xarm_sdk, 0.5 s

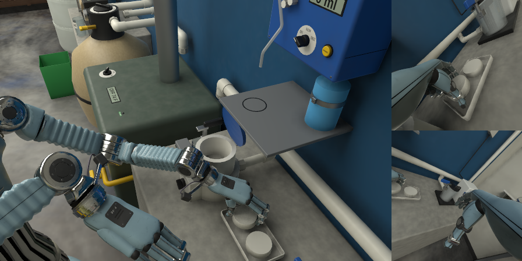R 615 29 259, 0 0 -100, 100 0 0, 108, tips 16 23 126, 25 155 127, 7 155 127, -11 156 122, -28 156 103. L 739 338 38, 9 1 -100, -99 -10 -9, 75, tips 16 -44 128, 26 -135 128, 6 -135 128, -9 -62 59, -22 -62 52. Camera 808 -223 838, -29 71 -64, 93 38 0
right.set_servo_cartesian([615.3, 28.8, 259.3, -179.9, 0.0, 90.0])
right.set_gripper_position(850)
right.move_thumb(16.1, 22.8, 126.3)
right.move_index(24.9, 155.2, 127.3)
right.move_middle(6.5, 155.1, 127.3)
right.move_ring(-11.4, 155.8, 122.5)
right.move_little(-28.0, 155.9, 103.0)
left.set_servo_cartesian([739.2, 337.7, 38.1, -174.8, 0.2, -84.4])
left.set_gripper_position(589)
left.move_thumb(15.9, -43.9, 127.9)
left.move_index(25.7, -135.0, 127.5)
left.move_middle(6.4, -135.4, 127.6)
left.move_ring(-9.2, -62.4, 59.1)
left.move_little(-21.8, -62.5, 51.8)

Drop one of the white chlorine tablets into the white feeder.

right.set_servo_cartesian([614.8, 28.6, 259.8, -180.0, 0.0, 90.0])
left.set_servo_cartesian([708.2, 323.2, 145.8, -169.1, 2.2, -88.5])
left.set_gripper_position(469)
left.move_thumb(15.9, -55.5, 128.9)
left.move_index(24.6, -124.8, 127.9)
left.move_middle(6.6, -125.0, 126.5)
left.move_ring(-10.1, -64.2, 58.4)
left.move_little(-20.8, -62.3, 50.1)
